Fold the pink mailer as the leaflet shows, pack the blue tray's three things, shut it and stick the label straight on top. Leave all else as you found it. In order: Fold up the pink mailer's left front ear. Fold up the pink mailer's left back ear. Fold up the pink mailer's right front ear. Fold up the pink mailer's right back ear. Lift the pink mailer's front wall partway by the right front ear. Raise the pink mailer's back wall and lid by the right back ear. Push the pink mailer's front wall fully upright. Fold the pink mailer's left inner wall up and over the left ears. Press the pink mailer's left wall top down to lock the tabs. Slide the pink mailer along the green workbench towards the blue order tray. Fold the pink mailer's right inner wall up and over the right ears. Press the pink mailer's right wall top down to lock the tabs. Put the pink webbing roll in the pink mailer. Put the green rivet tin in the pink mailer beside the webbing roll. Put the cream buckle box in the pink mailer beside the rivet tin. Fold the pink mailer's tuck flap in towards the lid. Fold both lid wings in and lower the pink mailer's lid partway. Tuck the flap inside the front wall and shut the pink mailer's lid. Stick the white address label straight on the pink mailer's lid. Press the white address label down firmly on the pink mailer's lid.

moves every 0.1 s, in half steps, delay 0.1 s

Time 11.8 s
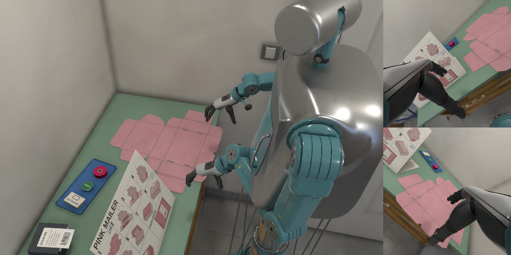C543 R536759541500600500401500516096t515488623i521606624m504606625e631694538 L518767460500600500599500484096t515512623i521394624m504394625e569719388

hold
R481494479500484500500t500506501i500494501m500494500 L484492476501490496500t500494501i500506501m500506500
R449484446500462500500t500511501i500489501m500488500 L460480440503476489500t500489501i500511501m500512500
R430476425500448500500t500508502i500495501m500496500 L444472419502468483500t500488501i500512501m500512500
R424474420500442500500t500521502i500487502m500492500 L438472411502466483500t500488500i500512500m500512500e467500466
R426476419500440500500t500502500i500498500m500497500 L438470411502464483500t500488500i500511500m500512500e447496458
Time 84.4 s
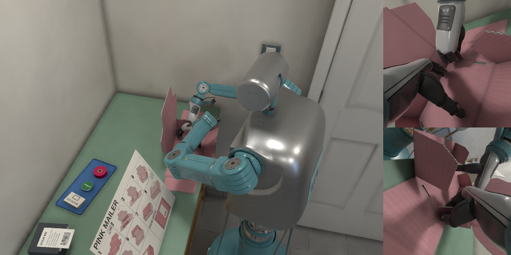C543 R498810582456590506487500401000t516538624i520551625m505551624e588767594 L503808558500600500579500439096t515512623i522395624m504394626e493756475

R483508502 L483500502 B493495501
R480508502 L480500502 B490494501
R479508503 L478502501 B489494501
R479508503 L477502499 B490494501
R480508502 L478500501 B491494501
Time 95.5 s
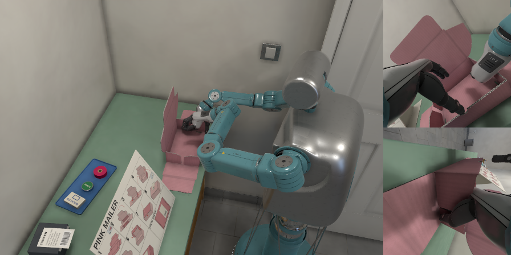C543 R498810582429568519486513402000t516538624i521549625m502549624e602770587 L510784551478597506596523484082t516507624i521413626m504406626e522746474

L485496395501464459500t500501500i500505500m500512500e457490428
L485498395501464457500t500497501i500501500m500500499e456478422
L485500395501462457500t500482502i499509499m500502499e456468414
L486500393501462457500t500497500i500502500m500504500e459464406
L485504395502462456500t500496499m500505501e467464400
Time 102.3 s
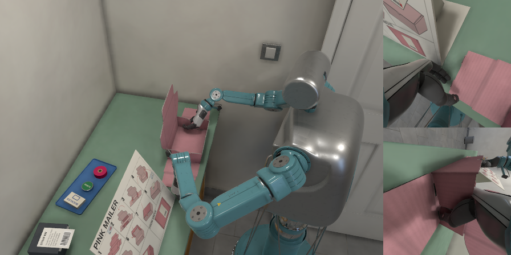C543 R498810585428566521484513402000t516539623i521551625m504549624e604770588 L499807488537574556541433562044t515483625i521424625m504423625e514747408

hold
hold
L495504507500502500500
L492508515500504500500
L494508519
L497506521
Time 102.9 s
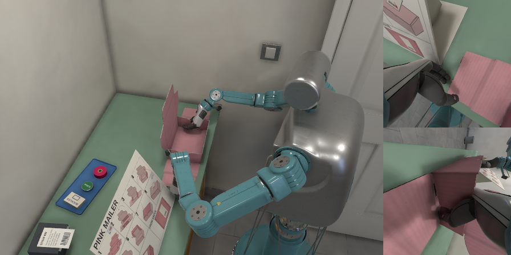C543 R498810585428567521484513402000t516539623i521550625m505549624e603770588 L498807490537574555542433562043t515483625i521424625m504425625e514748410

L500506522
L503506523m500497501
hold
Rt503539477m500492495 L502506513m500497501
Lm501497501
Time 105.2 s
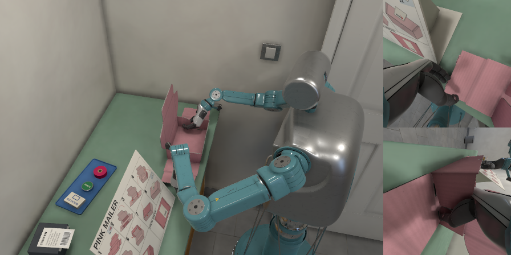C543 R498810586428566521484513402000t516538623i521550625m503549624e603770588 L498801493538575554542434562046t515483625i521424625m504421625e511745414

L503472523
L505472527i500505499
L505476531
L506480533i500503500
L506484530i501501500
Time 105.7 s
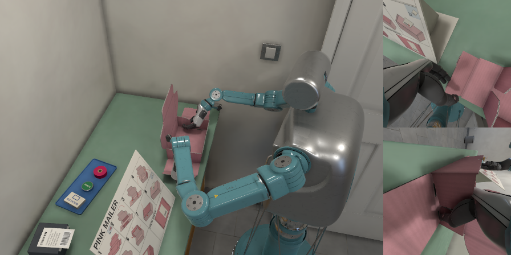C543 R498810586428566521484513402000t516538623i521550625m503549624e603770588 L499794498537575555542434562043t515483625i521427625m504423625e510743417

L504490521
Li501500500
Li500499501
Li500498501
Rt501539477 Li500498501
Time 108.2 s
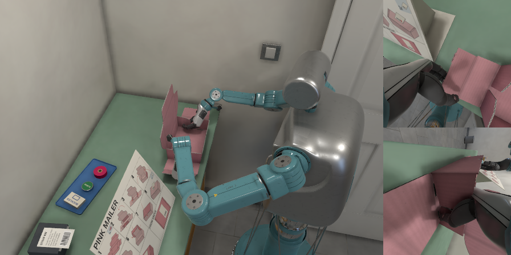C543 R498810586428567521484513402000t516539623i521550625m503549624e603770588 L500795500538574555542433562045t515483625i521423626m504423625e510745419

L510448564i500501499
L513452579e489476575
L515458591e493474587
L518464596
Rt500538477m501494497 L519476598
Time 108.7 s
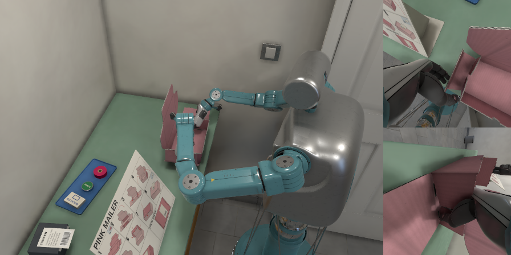C543 R498810586428566521484513402000t516538623i521550625m503549624e603770588 L503780518538575555542433562045t515483625i521423625m504423625e506739437

L517486595
L513500583
L509506561
L498496501i500502501
L486482442503498501500
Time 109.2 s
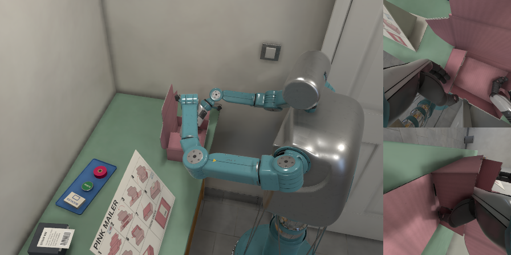C543 R498810586428567521484513402000t515538623i521550625m503549624e603770588 L507777541538575555542433562045t515483625i521423625m504423625e510735458

L479484410502494499500e474500410
L480492404499494498500
L480496404499492498500
L480498404499492498500i500499500
L478508404500492500500
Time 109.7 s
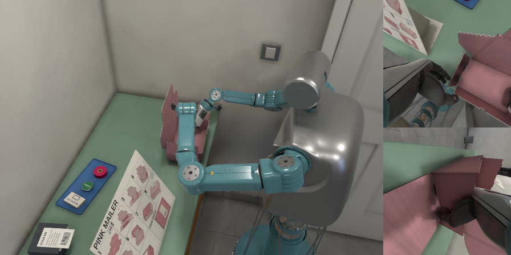C543 R498810586428566521484513402000t515538623i521550625m503549624e603770588 L503774520535574557539433563044t515483625i521424626m504423625e506736439

L480520407500494500500
L481526409499494498500
L481526415497494499500
L489518447497496499500
L495508482
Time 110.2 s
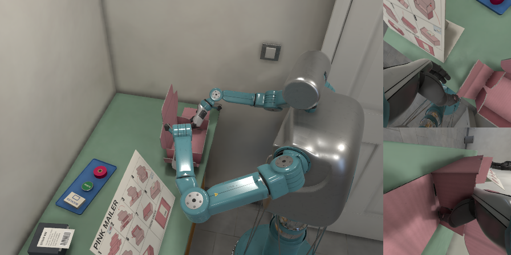C543 R498810586428567521484513402000t515538623i521550625m503549624e603770588 L498778495531574560535433566045t515483625i521423626m504423625e509738414

hold
L496500502500500500500
hold
L499508503e499496498
L499546507500498500500
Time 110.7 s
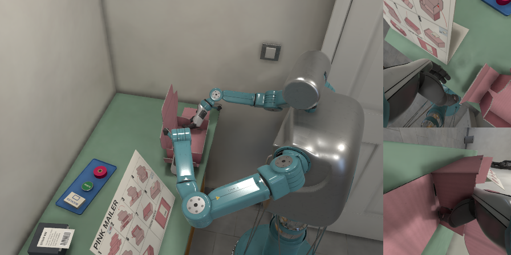C543 R498810586428567521484513402000t515538623i521550625m503549624e603770588 L498779492530574560534433566045t515483625i521423626m504423625e510738412

L498586514
L502602530500498500500
L504590547500498500500
L509552561
L511514566
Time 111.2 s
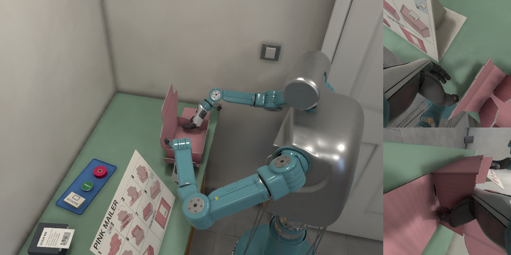C543 R498810586428567521484513402000t515538623i521550625m503549624e603770588 L499799500530574560533433567045t515483625i521423626m504423625e511748420

L512486568
L512474568e492488563
L511476571t500501500
L510488569
L510504555
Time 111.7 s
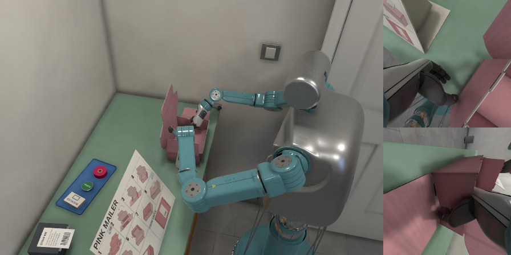C543 R498810586428566521484513402000t515538623i521550625m503549624e603770588 L502795518530574560533433567044t515482624i521423626m504423625e509747437

L507516541
L504524529t500503500
Rt500538477i497475486 L504530525498500501500t501505501
L506532521492498502500t502503501
L508528521486498507500
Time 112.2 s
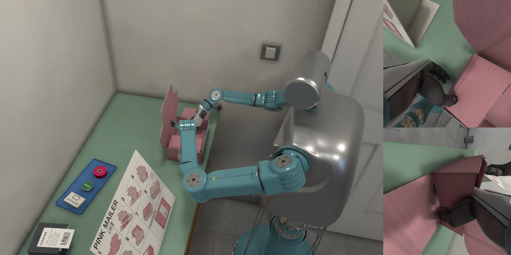C543 R498810586428566521484513402000t515538623i521550625m503549624e603770588 L503798526529574560533433567045t513483624i521423626m504423625e511748443

L508520521475498513500t503499500
L513514525465498515500t504496500
L514514527460498518500t505493501
L512516523458498519500t505492501
L508520516458496519500t505491501
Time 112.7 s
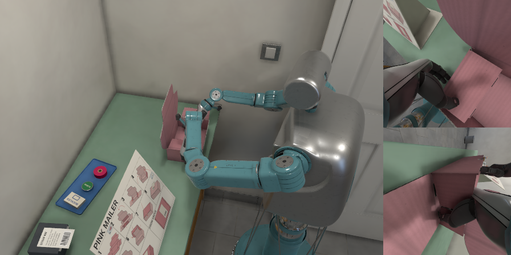C543 R498810586428567521484513402000t515538623i521550625m503549624e603770588 L504799530520587544537451579051t513489624i521423626m504423625e513745458

L507526514459496516500t505490501e540478587
L505528509470498511500t505489500
Lt504492500i500504499m500501500
Lt503491500i500507499m501502500
Lt502492500
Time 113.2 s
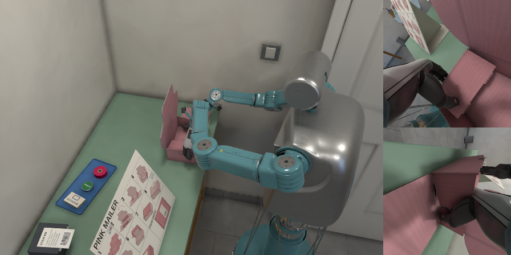C543 R498810586428567521483513402000t515538623i521550625m503549624e603770588 L505798532511596524540474588051t513490624i521423626m504424625e518739473

L502528499493500504500
L504516498500500500500
L504500495508498494500
L502490490519498488500
L498484487527500486500i500507499m500502499
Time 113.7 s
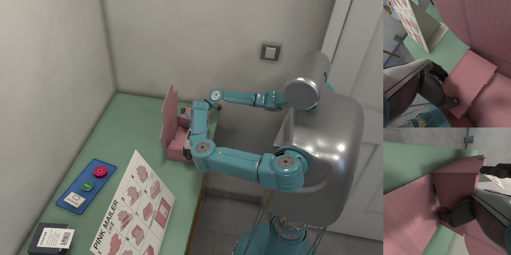C543 R498810586428567521484513402000t515538623i521550625m503549624e603770588 L505798532512595528538469587049t515489624i521424626m505425625e516740470

L494484488531500486500t499495500i500508499m500503500
L493490490533500485500t500494499
L495494494528500488500i500506499m500503500
L495498496520502490500t501495499i500507499m500503499e491504460
L497500499t500499500i500505500m500502500
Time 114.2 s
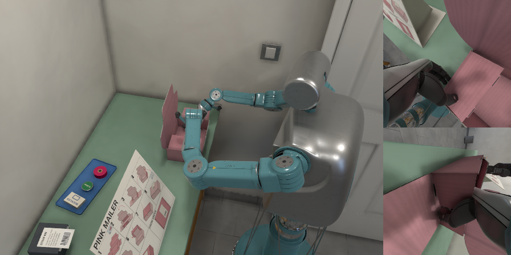C543 R498810586428567521484513402000t515538623i521550625m503549624e603770588 L505794530523582553533442575037t515480624i521428625m505428625e511744452

L498500501504500498500
hold
Lt500501500i500504499
Lt500502500i500503499
L499508503
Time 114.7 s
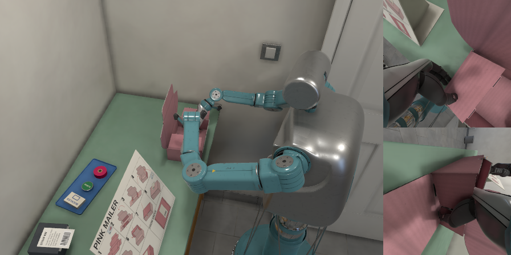C543 R498810586428567521484513402000t515538623i521550625m503549624e603770588 L505794529525578557531438572034t515479624i521429626m505430625e510744449

L496514502t500502501m499499500
L496520502496500502500i500503500
L497524504495500503500t500501500
L501526506492500502500
L501524506488500504500
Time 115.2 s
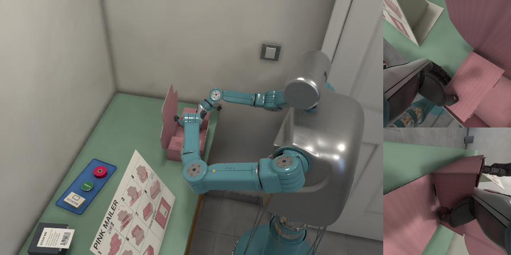C543 R498810586428567521484513402000t515538623i521550625m503549624e603770588 L505797529524580555532440573038t515483624i521431625m504429625e510745450

L502522508481500507500
L503520510477500512500
L502516508484502508500
hold
Li500501500
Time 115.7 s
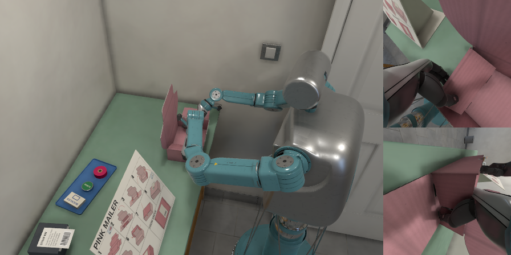C543 R498810586428567521484513402000t515538623i521550625m503549624e603770588 L505801530519588544536452580039t515483624i521430626m504429625e513744458

hold
L500508504496500500500t501495500i500503499m500501500
L502512508483498506500t501493500i500505499m500502500
L504520512471496513500
L504526512465496515500
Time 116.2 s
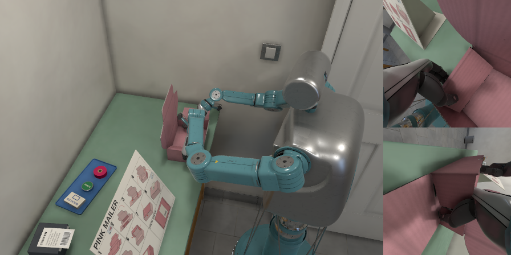C543 R498810586428567521484513402000t515538623i521550625m503549624e603770588 L505802530514593534536463586034t515481624i521432625m504431625e515743465

L503530510463500516500
L501528506463500516500i500505499
L502522504467500515500t500495499m500501499
L500516500476500510500t500492499i500508499m500503499
L498512496485500505500t500491499m500504499
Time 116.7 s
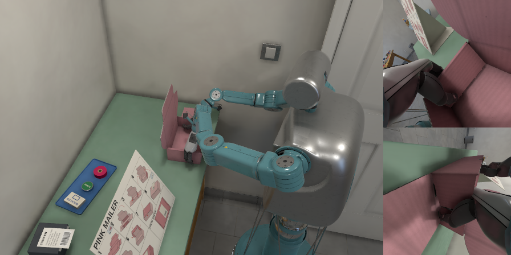C543 R498810586428567521484513402000t515538623i521550625m503549624e603770588 L505807530503600508538492592031t516478624i521433625m504432625e525742480

Lt500491499i499508499
L495508496t500491498i499508498m500504500
L495506494500500500500t501490498i499509498m501504500
L496504493504500498500t501489498i500509498
Rm501495498 L496502493505500497500t502487497i500509497m500503499
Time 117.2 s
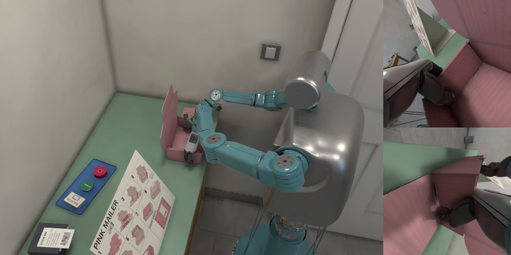C543 R498810586428567521484513402000t515538623i521550625m503549624e603770588 L505807529502600505538495592020t514474624i521439624m504438624e526743482

L496502493505500497500t502485496i500510497m500503499
L495502496505500497500t502483496m500504499
L495500496505500497500t502483496i500509498
L496500497t502482495i499510497m500503500
Lt502480494i499512496m500503499
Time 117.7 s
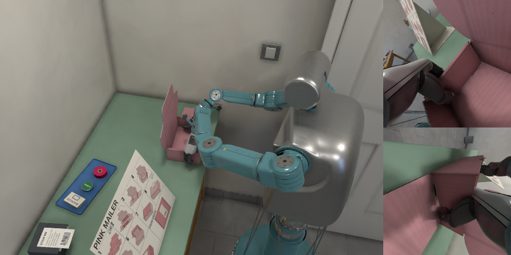C543 R498810586428567521484513402000t515538623i521550625m504549624e603770588 L504807528504599510538489592015t515472624i521441624m504442623e524743478

Lt502479494i499513496m500503500
Lt503478493i499514495m500503499
Lt503477492i499515495m500504499
Lt503476491i499516494
Lt504474491m500504499
L498498501t504473490i499517493m500505498
L498496501
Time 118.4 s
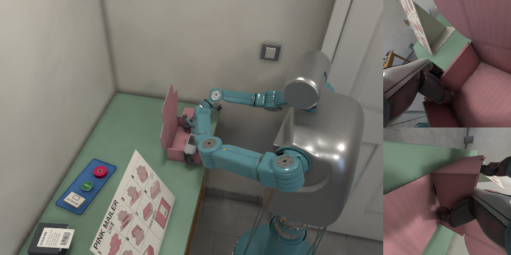C543 R498810586428567521484513402000t515538623i521550625m504549624e603770588 L504807528504599510538490592011t514470624i520443625m504446623e523743478

L498496501t504471489i500518492
Lt505470488i501519492m501505498
hold
Lt505468487i502520491m500506497
hold
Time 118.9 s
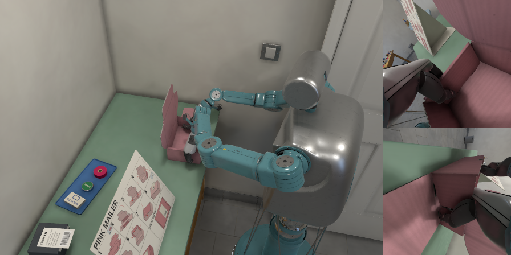C543 R498810586428566521484513402000t515538623i521550625m504549624e603770588 L504807528504599510538490592010t514470624i516444624m505446623e523743478

Lt505466486i502521491
hold
Lt503465484i499522489m501506497
L498500501504500498500
L497500499509500495500t504464483i499523488m501507496
L496500497514502493500t504463482i499524488m500508496e475498468
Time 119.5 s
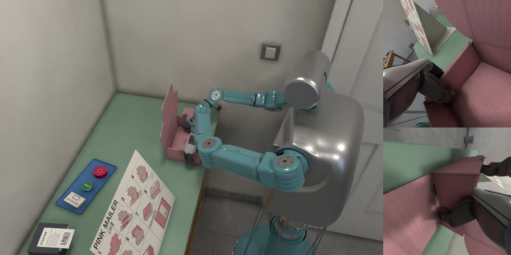C543 R498810586428566521484513402000t515538623i521550625m504549624e603770588 L504807528504599511538488592009t515470624i520444625m504446623e522743476

L496502497518502491500
L497502499516500492500t503461481
L498500501511500495500t503460480i497524487
L498498501507502496500
hold
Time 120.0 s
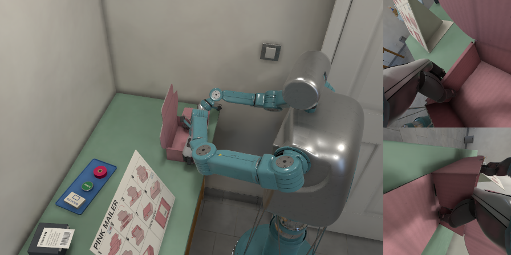C543 R498810586428566521484513402000t515538623i521550625m504549624e603770588 L504807527509597522537476590009t516470624i522445625m504448622e518744469

L499500503
hold
hold
L500500504498500501500t501474490i498515494m501504498
L501502506495500503500t500495499i500503499m500501500
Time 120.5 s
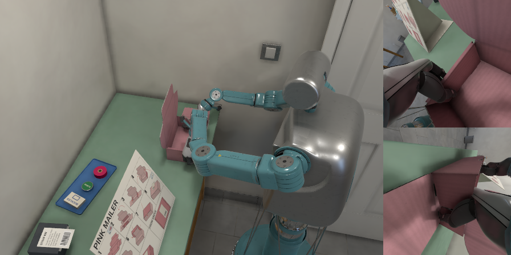C543 R498810586428566521484513402000t515538623i521550625m504549624e603770588 L504807527509597523537476590009t516470625i522445624m504448622e518744469

L503502510491502505500t500501500i500499500m500499500
L503504510487502505500t500502500i501499500m500499500
L504510512481502507500t500501499i500500499m500499499
L504516512479500508500t500501499i500500499m500499499
L503518510481500507500t499501499i500497499m500495500
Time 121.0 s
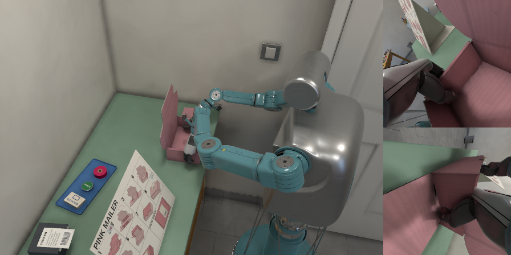C543 R498810586428566521483513402000t515538623i521550625m504549624e603770588 L504808528504599510538489592017t516474625i522440625m504444623e523743477

L501518506488500506500t499498500i499497500m500493502
L502512504493502504500t499496500i499498500m500493502
L500506500t500493499i499503499m501499501
L498504501498500501500t501486497i499510497m501504499
Li499511497m501506499
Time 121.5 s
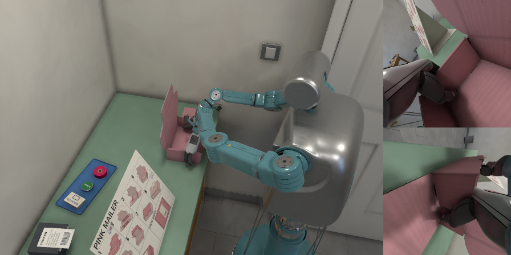C543 R498810586428567521484513402000t515538623i521550625m504549624e603770588 L505810529501600502539498592020t516472624i521437625m504437625e529743484

L498502501t500494498i500507498m500503499
Lt500497499i500506499m500502500
Lt501491497i500511497m500503499
Lt502480492i499518493m500507497
Lt504469485i499525488m500510495
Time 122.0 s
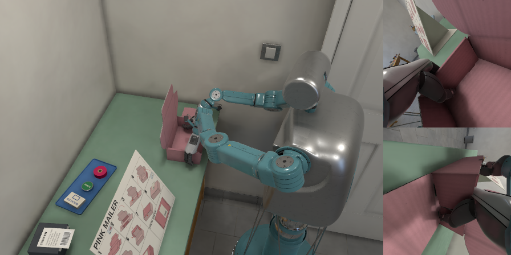C543 R498810586428566521484513402000t515538623i521550625m504549624e603770588 L505810529500600501538499592010t516466623i521440625m504442624e529744484

L499500503t504469484i498526487m500510495
L499498503502500499500t504471486i499526488m500510496
L497498499504500498500i500526487m501510496
L496498500505500497500
L495500498507502496500t503470485
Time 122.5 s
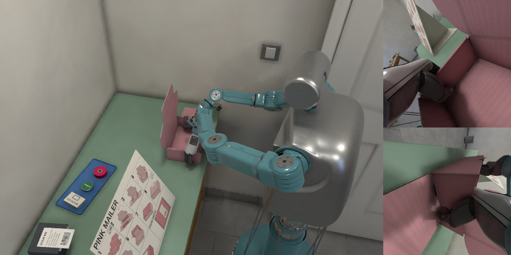C543 R498810586428566521484513402000t515538623i521550625m504549624e603770588 L505810528501600503538496592003t516462622i520443624m505446623e528744483

L496500497509502495500
L496498497509500495500
L496498497507500496500
L496500497507500496500
L495500496509500495500
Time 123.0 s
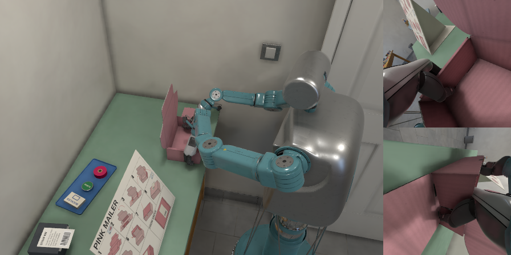C543 R498810586428566521484513402000t515538623i521550625m504549624e603770588 L504810528504599510538489592003t516463623i520444624m505447623e524744478

L495500496509500495500
L496500497507500496500t503468483i499523488m500507496
L496500497507500496500e487494484
Le489494488
hold
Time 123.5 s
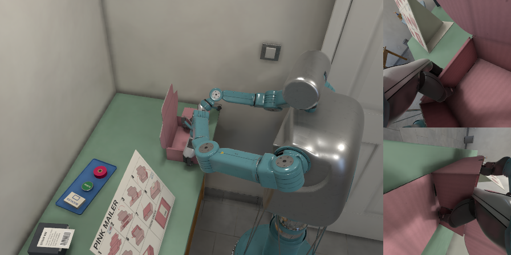C543 R498810586428566521484513402000t515538623i521550625m504549624e603770588 L504810528507598517538481591003t517464623i522445624m505447623e521744474

hold
Li498522489
hold
L500500500496500502500
L501504502488500504500
L502506504481502507500
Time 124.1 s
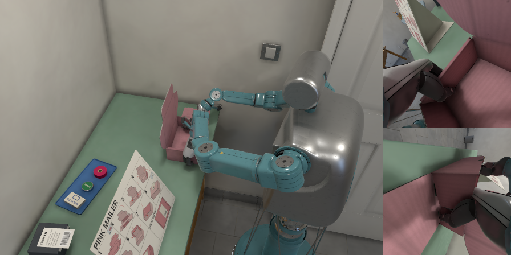C543 R498810586428566521484513402000t515538623i521550625m504549624e603770588 L504810528506599515537484591003t516464623i520445624m505447623e522744475

L501506506476502510500
L500508504476500510500
L502508504481500507500
L501508502487500505500t502469484i499523487
hold
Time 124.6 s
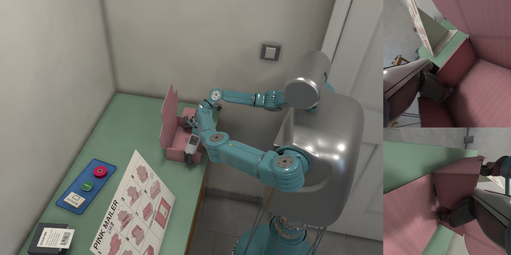C543 R498810586428566521484513402000t515538623i521550625m504549624e603770588 L504810528499600498538502592002t516463622i520444624m505446623e531743486

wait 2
L497506499t500482493i498514494m500505498
Lt500498500i500501500m500501500
Lt500501500i500499500m500499500
Lt500501500i501499500m500498500
L497502499505502497500t500501500i500498500m500498500
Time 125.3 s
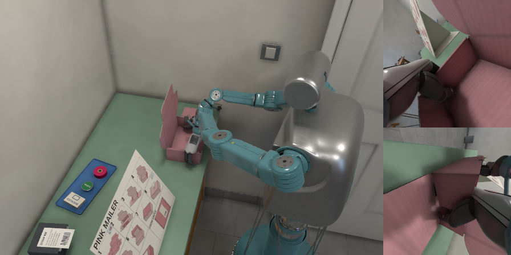C543 R498810586428566521484513402000t515538623i521550625m504549624e603770588 L504810528498600495538505592006t516465623i522442625m505445623e533743488

L496496500511500495500t500501500i500497500m500497500
L493492499515500495500t499505500i500494500m500494501
L494490501515500495500t499505500m500493501
L496494502509500495500t499505501i499497501m500494502
Lt499502501i499499501m500496501
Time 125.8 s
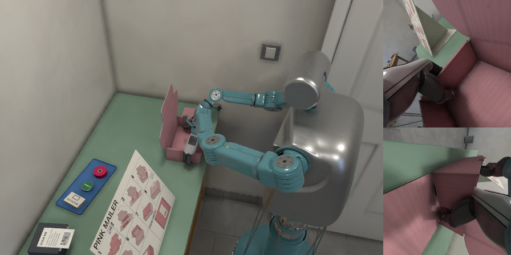C543 R498810586428566521484513402000t515538623i521550625m504549624e603770588 L503809528501600505539495592017t516470623i522437625m504439624e526743481

Li499499501
L498502501
L498494501502500499500
L497460499512500494500
L495422498524500490500e442462444
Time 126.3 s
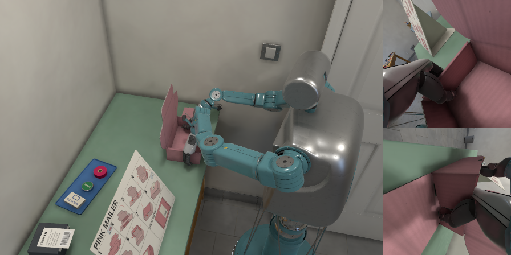C543 R498810586428566521484513402000t515538623i521550625m504549624e603770588 L503807528503600508539491592022t515472624i521435626m504435625e525743480

L489402497529498487500e437438438
L490408498529496485500e449430445
L497438511523496488500e472454467
L506476524516496492500e494482496
L507516532
